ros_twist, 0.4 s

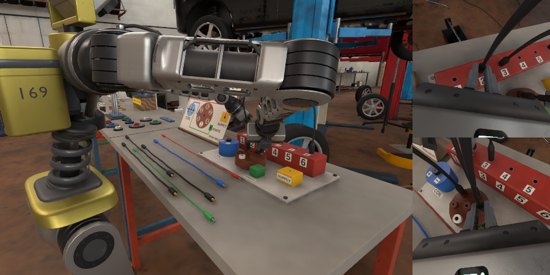R 528 -190 91, 54 46 -70, 66 -75 1, 14. L 661 -74 107, 56 -44 -70, -63 -78 -1, 14. Base. Camera -126 -638 355, 64 72 -28, 75 -67 -1

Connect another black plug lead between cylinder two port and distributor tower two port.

right_twist: {linear: {x: -0.001, y: -0.001, z: -0.014}, angular: {x: 0.00, y: 0.00, z: 0.00}}
right_gripper: {position: 0.000}
left_twist: {linear: {x: -0.002, y: -0.001, z: -0.014}, angular: {x: -0.01, y: 0.01, z: 0.00}}
left_gripper: {position: 0.000}
cmd_vel: {linear: {x: 0.000, y: 0.000}, angular: {z: 0.000}}
